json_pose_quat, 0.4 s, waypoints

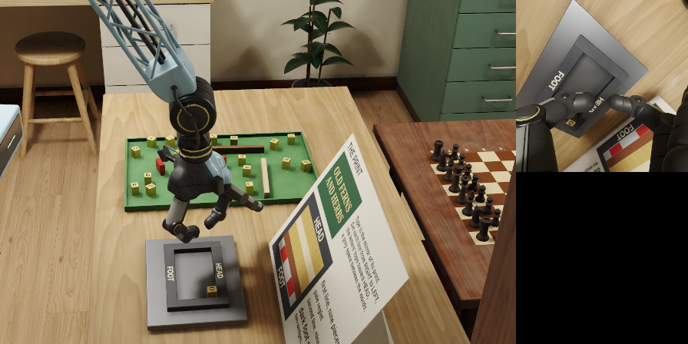R 580 -16 88, 5 4 -100, 69 72 6, 18, tips 0 -22 158, 30 121 160, 0 19 160, -30 121 161. Camera 698 -1245 1030, -1 84 -55, 100 3 3
{"arm": {"position": [0.580, -0.016, 0.088], "rotation": [0.016, 0.375, 0.926, 0.028], "gripper": 0.018, "thumb": [0.000, -0.022, 0.158], "index": [0.030, 0.121, 0.160], "middle": [0.000, 0.019, 0.160], "ring": [-0.030, 0.121, 0.161]}}

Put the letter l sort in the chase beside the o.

{"arm": {"position": [0.550, 0.106, 0.087], "rotation": [0.003, 0.045, 0.998, 0.033], "index": [0.030, 0.126, 0.156], "middle": [0.000, 0.020, 0.160], "ring": [-0.030, 0.126, 0.156]}}
